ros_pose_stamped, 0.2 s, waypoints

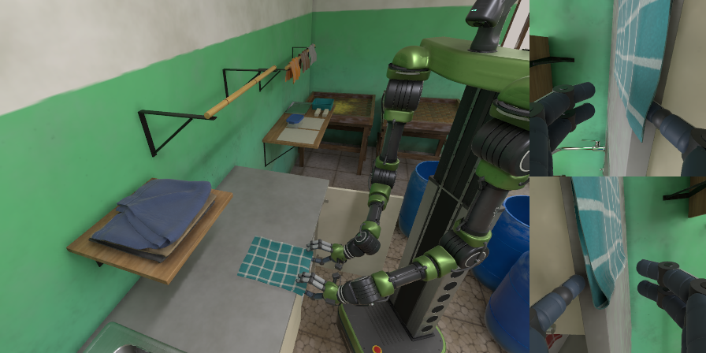R 491 -33 927, 93 -36 -10, 9 -3 100, 51, tips 0 -42 145, 12 26 145, -12 27 145. L 572 108 930, 81 -57 -9, -7 6 -100, 42, tips 0 29 145, 12 -30 146, -12 -30 146. Base. Camera 775 696 1838, -12 -82 -56, -98 18 -5
right_pose: {position: {x: 0.4908, y: -0.0325, z: 0.9268}, orientation: {x: 0.611, y: 0.419, z: 0.379, w: 0.555}}
right_gripper: {position: 0.0511}
right_thumb: {thumb_x: 0.0000, thumb_y: -0.0417, thumb_z: 0.1454}
right_index: {index_x: 0.0115, index_y: 0.0264, index_z: 0.1450}
right_middle: {middle_x: -0.0115, middle_y: 0.0267, middle_z: 0.1452}
left_pose: {position: {x: 0.5723, y: 0.1076, z: 0.9300}, orientation: {x: -0.338, y: 0.657, z: -0.598, w: 0.311}}
left_gripper: {position: 0.0422}
left_thumb: {thumb_x: 0.0000, thumb_y: 0.0291, thumb_z: 0.1445}
left_index: {index_x: 0.0115, index_y: -0.0303, index_z: 0.1463}
left_middle: {middle_x: -0.0115, middle_y: -0.0300, middle_z: 0.1462}
base: {forward: 0.0000, left: 0.0000, turn_left: 0.000}

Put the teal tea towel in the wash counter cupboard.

right_pose: {position: {x: 0.4904, y: -0.0320, z: 0.9307}, orientation: {x: 0.609, y: 0.418, z: 0.380, w: 0.557}}
right_gripper: {position: 0.0185}
right_thumb: {thumb_x: 0.0000, thumb_y: -0.0153, thumb_z: 0.1397}
right_index: {index_x: 0.0115, index_y: 0.0204, index_z: 0.1436}
right_middle: {middle_x: -0.0115, middle_y: 0.0198, middle_z: 0.1433}
left_pose: {position: {x: 0.5716, y: 0.1076, z: 0.9305}, orientation: {x: -0.338, y: 0.656, z: -0.598, w: 0.312}}
left_gripper: {position: 0.0484}
left_thumb: {thumb_x: 0.0000, thumb_y: 0.0334, thumb_z: 0.1450}
left_index: {index_x: 0.0115, index_y: -0.0315, index_z: 0.1467}
left_middle: {middle_x: -0.0115, middle_y: -0.0322, middle_z: 0.1462}
base: {forward: 0.0000, left: 0.0001, turn_left: 0.000}
